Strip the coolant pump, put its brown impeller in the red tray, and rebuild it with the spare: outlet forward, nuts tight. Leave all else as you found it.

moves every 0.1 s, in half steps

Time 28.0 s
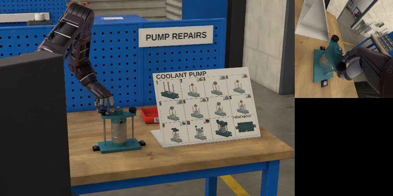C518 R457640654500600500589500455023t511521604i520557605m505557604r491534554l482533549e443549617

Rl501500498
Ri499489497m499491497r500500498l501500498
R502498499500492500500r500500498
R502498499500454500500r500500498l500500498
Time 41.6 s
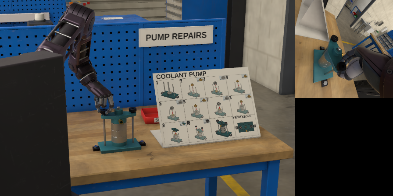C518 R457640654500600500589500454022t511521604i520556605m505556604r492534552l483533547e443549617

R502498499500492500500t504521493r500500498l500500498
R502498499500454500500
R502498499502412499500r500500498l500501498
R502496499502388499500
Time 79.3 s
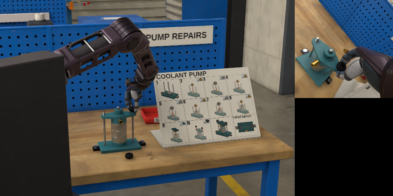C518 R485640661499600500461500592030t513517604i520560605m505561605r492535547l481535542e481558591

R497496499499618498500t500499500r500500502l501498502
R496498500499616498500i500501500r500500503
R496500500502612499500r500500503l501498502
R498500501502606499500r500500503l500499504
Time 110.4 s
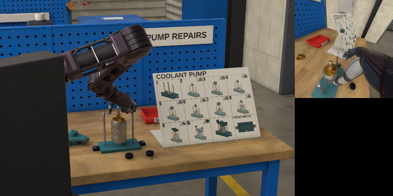C518 R473639649487587548597500526070t513498605i520581605m505581605r492534556l482533550e488562578

R497510506
R496504502
hold
hold
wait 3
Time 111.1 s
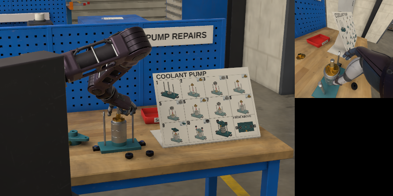C518 R473641650487587548597500526070t513498605i520581605m505581605r492534556l482533550e488563580

R497508504
R494518510
R491532518
R490542524
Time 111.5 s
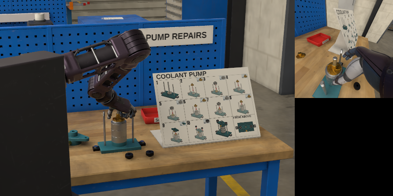C518 R472646653487587548597500526070t513498605i520581605m505581605r492534556l482533550e487565583

R490542524
R491534521t500503499i500493500m500495500
R492526515
R494518510t500503499i500493500m500495500
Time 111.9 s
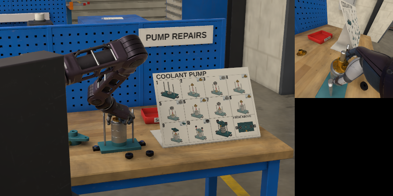C518 R471653657487587548596500526061t513501604i520574605m505576605r492534556l482533550e485570590

R497510504t500506500i500493500m500495500
Rt500507500i500494500m500495500
R497500499t500507500i500499500m500495500
Rt500501500m500495500
Rt500506501i499496501m500498500
Rt501516500i499490500m500494499r500500498l500500498
Rt501526497i499486499m500490498l501500498
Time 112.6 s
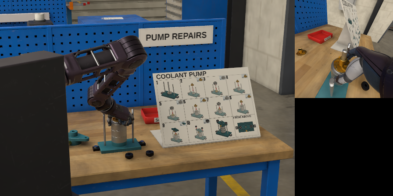C518 R471654657487587548597500526054t513505605i520572605m505572605r492534555l482533550e485571591

Rt501527497i499486499m500488498r500500497
Rt502526496l501500498
Rr500500498
Rr500500498l500500498
R498496501r500500498l500500498
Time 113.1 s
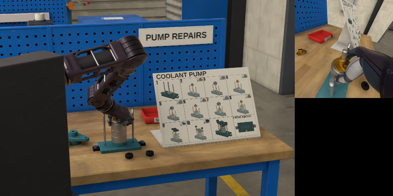C518 R471654657487587548596500526052t512506604i520571606m505571605r492534552l482533547e485571591

R498488501
R497474499r500500498l500500498
R498458496
R497440499
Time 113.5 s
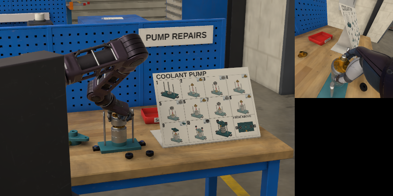C518 R471648657487587548597500526052t512506604i520571606m505571605r492534549l482533545e486569589

R499420498r500501498l500501499
R503410496
R509410495
R523424492
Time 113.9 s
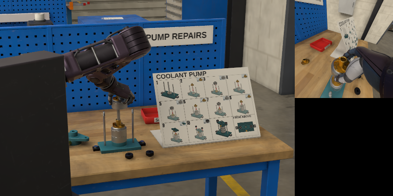C518 R473630657487587548597500526052t512506604i520571606m505571605r492535548l482534544e488562580

R541448487
R560484482
R576518478
R585542477
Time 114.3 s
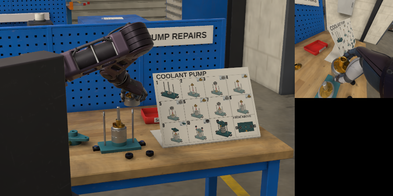C518 R486629653487587548596500526052t512506604i520571606m505571605r492535548l482534544e489558571

R587556476
R586562475
R582562475
R582564475
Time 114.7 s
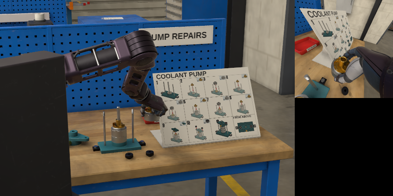C518 R505643648487586548596500527052t512506604i520571606m505571605r492535548l482534544e492564567

R582564475
R582562475
R582562475t504525496i498485498r500501499l500501499
R573562480
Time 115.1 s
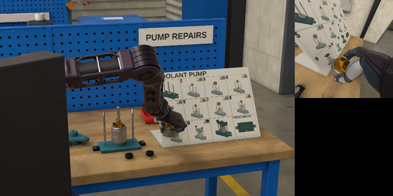C518 R522657643486586548596500527052t513506604i520571605m505571605r492535547l482535543e495574565

R559566483e506574499
R541564487
R521558493
R505544497e496554502
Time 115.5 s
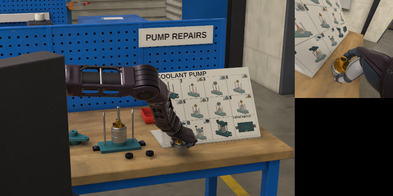C518 R530670641487586548596500527052t514506604i520571605m505571605r492536547l482535543e495588565

R497530499e496542497
R496516497t501526497e498528501
R496506497
R497500499
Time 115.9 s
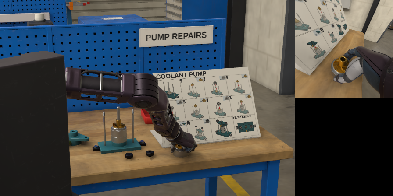C518 R530674641487586548596500526052t513506605i520571605m505571605r492536547l482535543e495594564

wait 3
Rt500514499i500493499m500495499
Rt500501500i500501500m500500501
Rt500498500i500502500m500502500
Rt500496500i500504500m500504500
hold
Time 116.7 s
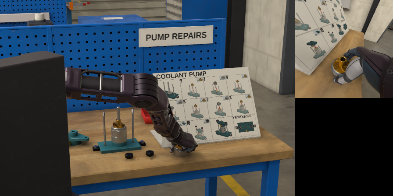C518 R530674641487587548597500526059t513502605i520574605m505574605r492536547l482535543e495594564

hold
R496494497t500496500i500506500m500506500r500498502l500500501
R498486492r500499505l500498505
R502470483l500499503
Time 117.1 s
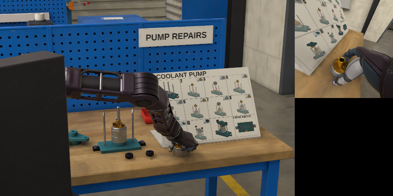C518 R530672640487587548597500526069t513498605i520580605m505580605r492534550l482534545e495593563

R504452473r500500503l501498503
R492440472r500500502l501499503
R474438480
R449446493t499501500r500500502
